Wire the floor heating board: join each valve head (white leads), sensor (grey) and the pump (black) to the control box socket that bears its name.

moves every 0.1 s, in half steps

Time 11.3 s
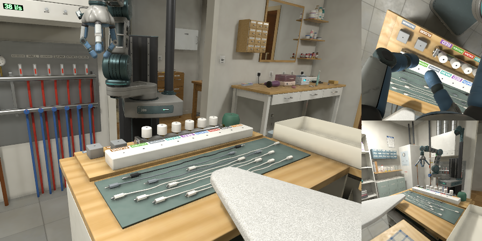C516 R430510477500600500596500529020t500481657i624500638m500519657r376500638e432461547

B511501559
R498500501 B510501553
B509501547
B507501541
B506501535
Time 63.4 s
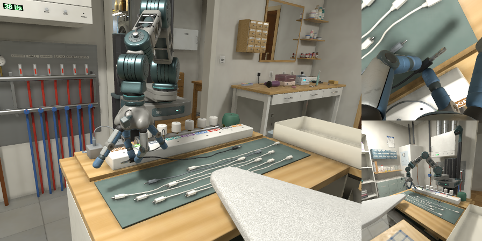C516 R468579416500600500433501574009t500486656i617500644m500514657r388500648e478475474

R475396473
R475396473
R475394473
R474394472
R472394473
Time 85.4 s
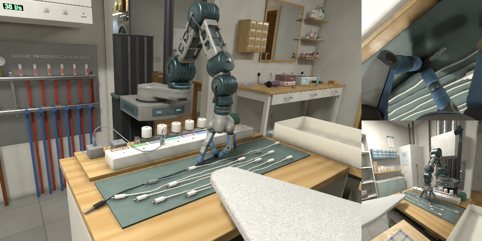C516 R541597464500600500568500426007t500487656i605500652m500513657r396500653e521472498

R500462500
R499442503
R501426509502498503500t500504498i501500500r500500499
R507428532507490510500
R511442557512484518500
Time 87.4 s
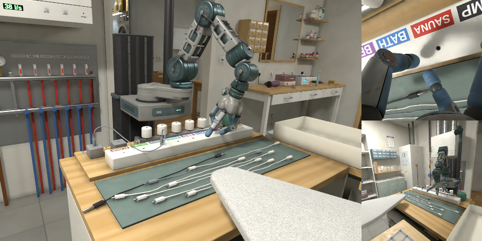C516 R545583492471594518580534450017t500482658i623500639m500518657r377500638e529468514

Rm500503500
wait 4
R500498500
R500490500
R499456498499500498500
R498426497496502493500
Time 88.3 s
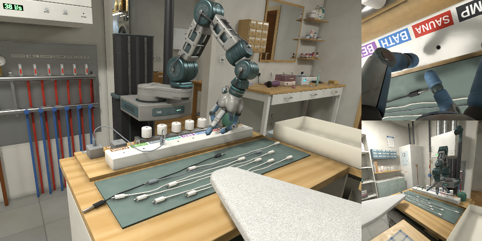C516 R545579492471594518580534450020t500481657i624500638m500520657r376500638e527466516

R494424492487504480500
R489444483480506470500
R486476468477512465500
R485508452478518467500
R483544434487522480500
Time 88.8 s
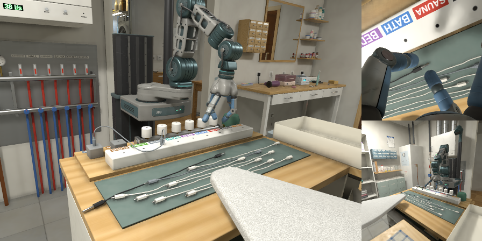C516 R543569485497600502580504440020t500481657i624500638m500520657r376500638e509459528

R482568426496524493500
R482582426500524500500
R484582436500522500500
R488576457499516498500
R495562477497508499500
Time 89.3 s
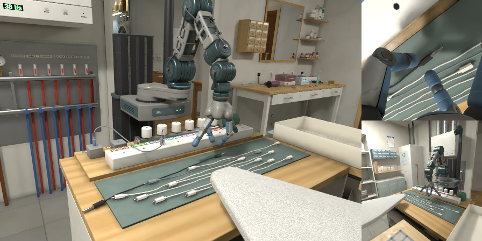C516 R539588468500600501567501426020t500481657i624500638m500520657r376500638e516466505

R497536492
hold
hold
hold
R502502499
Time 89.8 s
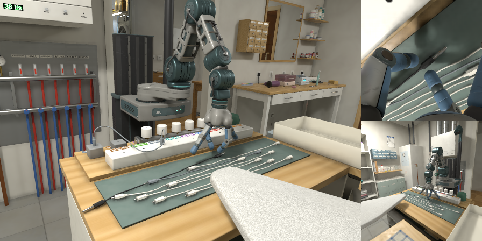C516 R539593467500600500566500425020t500481657i624500638m500520657r376500638e518468502

R506512494
R508524490500502500500
R506528491
R502524496
R500514500
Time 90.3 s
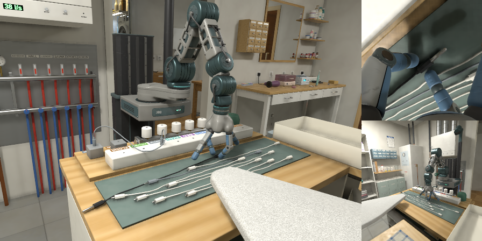C516 R540598465500600500566500424020t500481657i624500638m500520657r376500638e521471498

hold
hold
Rt500505500m500496500
hold
Rt500505500m500495500
Rt500502499m500497499r501500501
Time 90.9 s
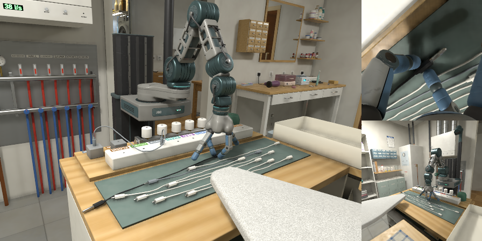C516 R540598465500600500566500424013t500485658i624500638m500516657r376500638e521471497

R500502500t500505498i497500503m500493497r506500505
Rt500504498i494500505r507500506
Ri493500506r507500506
Ri494500505m500496498r507500505
Ri493500505r507500505
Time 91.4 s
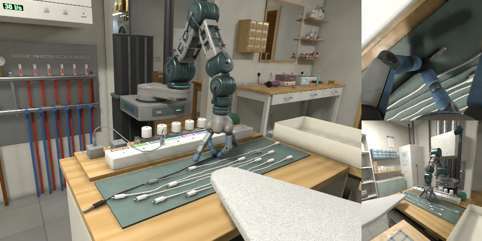C516 R540599465500600500566500424008t500487657i617500644m500514656r384500645e521471497

Rr507500505
Ri496500503r506500504
Ri495500503
R500498500t500505497i495500503m500492496r503500502
R500494500t500508495i495500503m500487493r505500503
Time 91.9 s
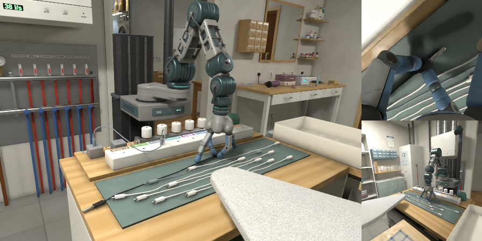C516 R540599465500600500566500424008t500487656i609500650m500513656r392500650e521471497

R500482500t500508496i493500504r506500504
R500470500i492500504r506500503
R500452500i493500504m500487493
R499432503501498502500i495500503r503500501
R506424520504494507500i496500502r504500502
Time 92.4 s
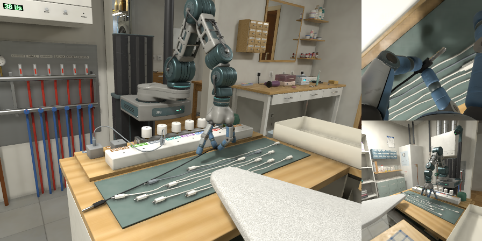C516 R540588466500600500566500425006t500488656i600500655m500513656r399500654e517466504

R515432548512486514500
R523454571516478521500
R525480582519474526500t500504498
R526500583521474524500t500498503i527500482m500504504r474500482
R524510580520476523500m500503504
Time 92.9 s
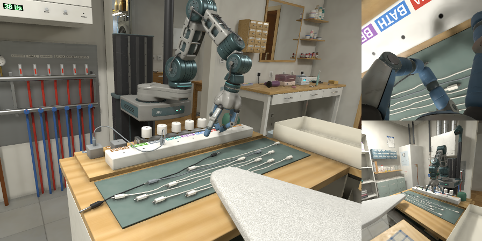C516 R544578483482598512577522439000t500491655i603500653m500507654r397500653e522465514

R518516563517480518500t500500502r479500485
R512522543512486511500t500503501m500498502
R505526523509494506500t500504501m500496501
R503516508504498502500t500502499m500497499
Rt500507496i498500502m500490494r503500503
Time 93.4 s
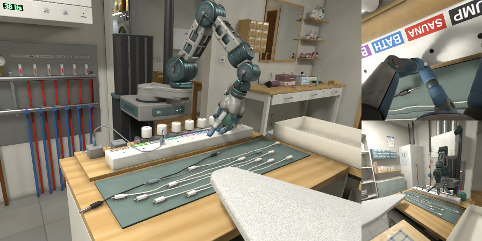C516 R547583494470594518580535451000t500492658i624500638m500508658r376500638e530468514

Rt500505498i494500505m500493497r507500506
hold
R500500500t500497500i497500502m500502499r503500502
Rt500480501i502500498m500519501r497500498
Rt500468500i505500495m500532500r494500495
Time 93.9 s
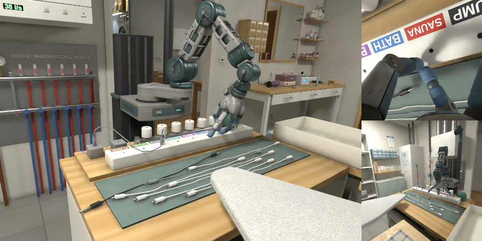C516 R547583494471594518580534451007t500487658i619500642m500512658r381500643e530468514

Rt500472500i505500496m500530500
Rt500481499m500521499
Rm500511499
Rr499500499
hold
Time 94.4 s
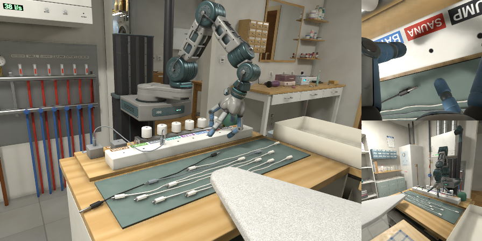C516 R547583494471594518580534451070t500456658i624500638m500544658r376500638e530468514

hold
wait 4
R500496500
R500472500
R499440498499500498500
R496424493492502488500
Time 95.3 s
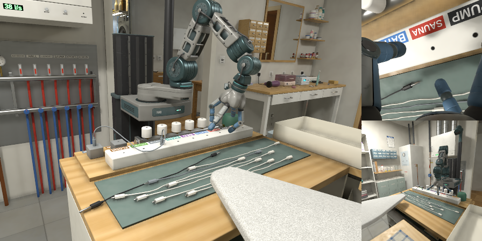C516 R547575493472595517580532450071t500455658i624500638m500545658r376500638e527466517

R492426488486504478500
R490444478480506470500
R489466469478506467500
R485490448481512472500
R479508425489518483500
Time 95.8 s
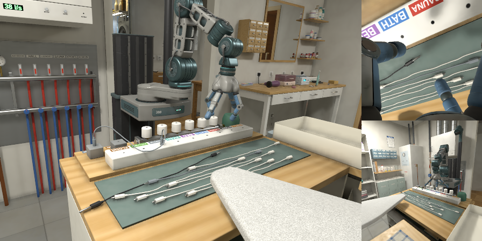C516 R545565484498600501580502441071t500455658i624500638m500545658r376500638e508459528

R480528412494522492500
R480544412498520497500
R483562427500518500500
R486576442500514500500
R492582462498508501500
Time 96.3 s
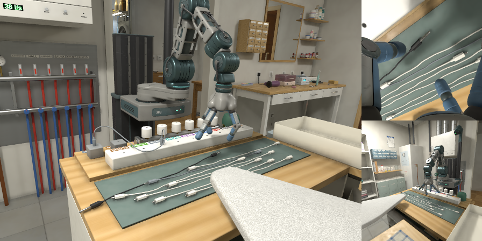C516 R540580464500600501570501429071t500455658i624500638m500545658r376500638e512463509

R495580482497504499500
R499568496
R500552500
R500540500
R500532500
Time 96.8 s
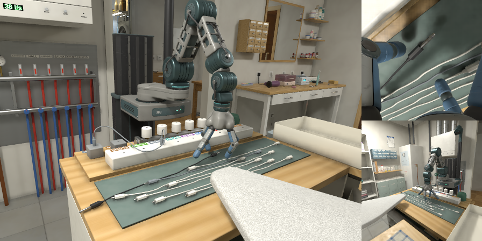C516 R540595463500600500569500428071t500455658i624500638m500545658r376500638e518470497

R505522497
R509512492
R513508487
R515506483
R517504482
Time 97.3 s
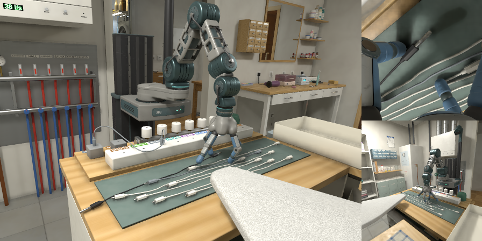C516 R543598460500600500569500428071t500455658i624500638m500545658r376500638e521473494

R518500483
R512500489
R506498494
R500486500
R495474503
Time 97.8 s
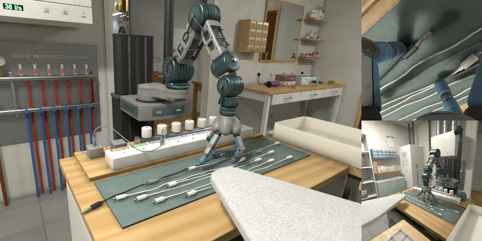C516 R545597458500600500569500428071t500455658i624500638m500545658r376500638e522473493

R494478506
R497490502
hold
hold
hold
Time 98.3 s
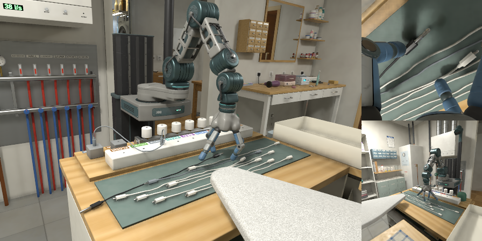C516 R544594458500600500569500428071t500455658i624500638m500545658r376500638e520472495

hold
hold
hold
R479476523500504500500t500507500m500494500
R461460543500506500500t500513500m500488500
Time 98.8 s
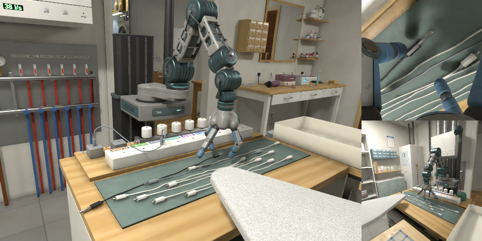C516 R541591461500600500568500427064t500459658i624500638m500542658r376500638e519470497

R460482541500506500500t500513500m500488500
R474518527t500513500m500488500
R488524511501502502500t500513500m500488500
R495510503t500506500m500488500
Rt500506500m500494500
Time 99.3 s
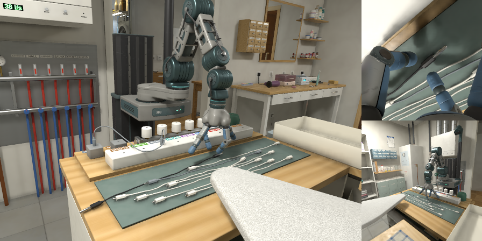C516 R536593466500600500566500425027t500477658i624500638m500523658r376500638e516467500

Rt500502499
Rt500507497i499500501m500492496r501500501
Rt500501499i500500499m500499499r500500499
Rt500505498i499500501m500492497r501500501
Rt500508496i495500505m500487494r505500505
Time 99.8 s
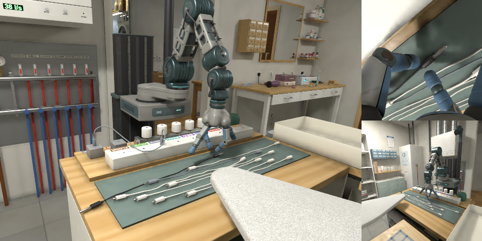C516 R537593466500600500566500425014t500484655i623500639m500517655r377500639e516467500

Rt500513494i493500506m500480490r507500506
Rt500509496i493500506m500487493r507500506
Rt500490505i504500496m500512506r496500496
Rm500514507
Rt500491504m500512506
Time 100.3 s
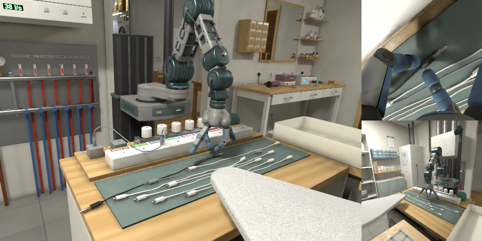C516 R537593466500600500566500425016t500482657i622500640m500516656r378500640e516467500

hold
hold
R505512497
R510524493
R508530494
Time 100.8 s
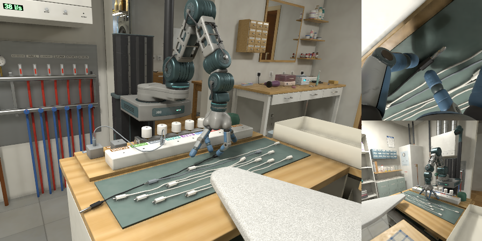C516 R538596465500600500566500425020t500480657i624500638m500519657r376500638e518469498

R503524498
R500514500
hold
hold
hold
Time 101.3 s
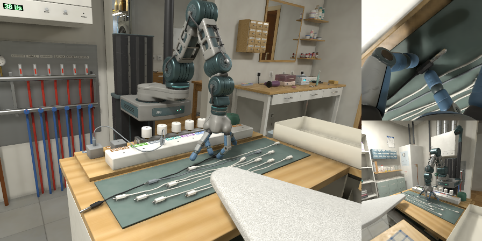C516 R538599465500600500566500425020t500480657i624500638m500519657r376500638e519471496

Rt500504500m500496500
hold
Rt500505500m500495500
Rt500502499m500498499
Rt500504498i497500503m500494497r503500503
